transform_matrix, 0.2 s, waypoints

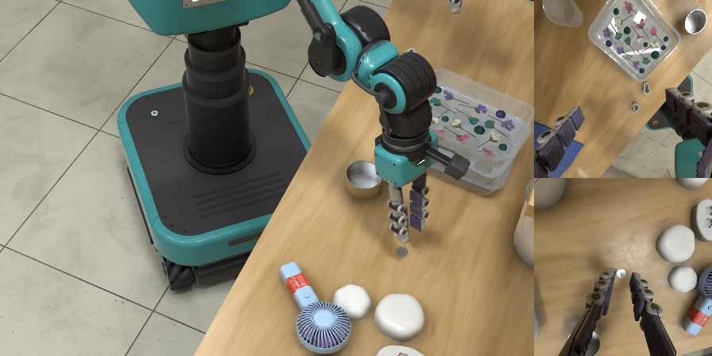R 729 88 50, 24 8 -97, 34 -94 0, 24. L 490 318 233, 0 0 -100, 0 -100 0, 116. Camera 1267 -355 982, -58 23 -78, 35 94 1
right matrix: 0.908 0.341 0.242 0.729 0.331 -0.940 0.084 0.088 0.256 0.004 -0.967 0.050; gripper: 0.024
left matrix: 1.000 0.000 -0.002 0.490 0.000 -1.000 -0.001 0.318 -0.002 0.001 -1.000 0.233; gripper: 0.116

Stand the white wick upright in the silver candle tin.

right matrix: 0.908 0.341 0.244 0.729 0.331 -0.940 0.085 0.088 0.259 0.004 -0.966 0.047
left matrix: 1.000 0.000 -0.001 0.490 0.000 -1.000 0.000 0.318 -0.001 0.000 -1.000 0.233
